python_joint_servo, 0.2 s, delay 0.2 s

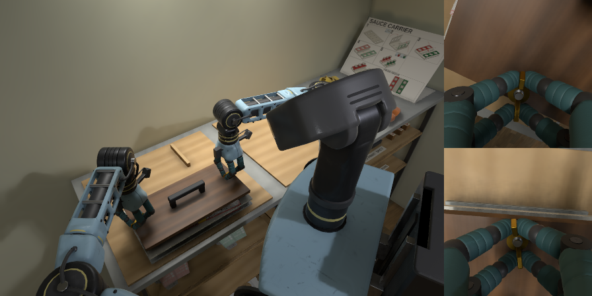R joints 85 71 -81 127 -88 94 75, 383 -249 888, 0 1 -100, -95 33 1, 0, tips 18 -10 130, 19 4 130, -19 9 131, -19 -6 130. L joints 90 17 -86 78 -91 94 -113, 513 38 886, -1 0 -100, -100 -9 1, 0, tips 19 11 128, 19 -4 129, -19 -9 128, -19 6 129. Torso joints 601. Base. Camera 28 336 1562, 42 -64 -64, -86 -52 -4
right.servo_j([1.491, 1.231, -1.413, 2.212, -1.539, 1.645, 1.313])
right.gripper.move(0.000)
right.move_thumb(0.018, -0.010, 0.130)
right.move_index(0.019, 0.004, 0.130)
right.move_middle(-0.019, 0.009, 0.131)
right.move_ring(-0.019, -0.006, 0.130)
left.servo_j([1.568, 0.302, -1.506, 1.370, -1.585, 1.636, -1.979])
left.gripper.move(0.000)
left.move_thumb(0.019, 0.011, 0.128)
left.move_index(0.019, -0.004, 0.129)
left.move_middle(-0.019, -0.009, 0.128)
left.move_ring(-0.019, 0.006, 0.129)
torso.move(0.601)
base.move(0.000, 0.000, 0.000)

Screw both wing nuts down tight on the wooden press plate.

right.servo_j([1.485, 1.231, -1.406, 2.213, -1.539, 1.645, 1.546])
right.move_thumb(0.018, 0.013, 0.117)
right.move_index(0.019, -0.029, 0.105)
right.move_middle(-0.019, -0.027, 0.104)
right.move_ring(-0.019, 0.027, 0.105)
left.servo_j([1.568, 0.305, -1.505, 1.373, -1.583, 1.637, -1.977])
left.move_thumb(0.019, -0.006, 0.119)
left.move_index(0.019, 0.026, 0.106)
left.move_middle(-0.019, 0.018, 0.111)
left.move_ring(-0.019, -0.026, 0.105)
